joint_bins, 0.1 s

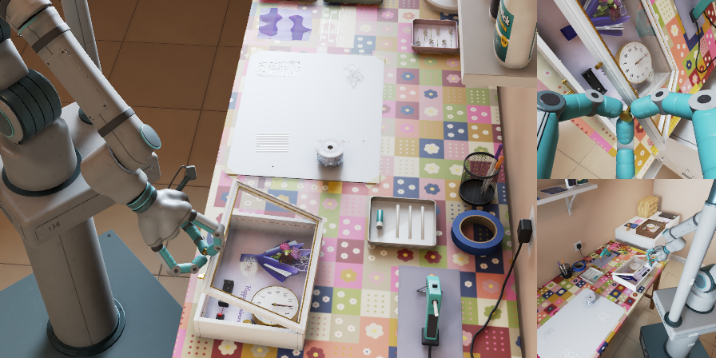R joints -13 -30 44 119 53 21 -14, 446 140 148, 47 41 -79, 86 -39 31, 11, tips 0 -16 161, 15 8 158, -13 6 160. Camera 1428 -436 1520, -56 42 -71, 62 78 -3

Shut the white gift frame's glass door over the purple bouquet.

135 119 149 121 146 130 103 0 128 128 128 128 128 128 128 128 128
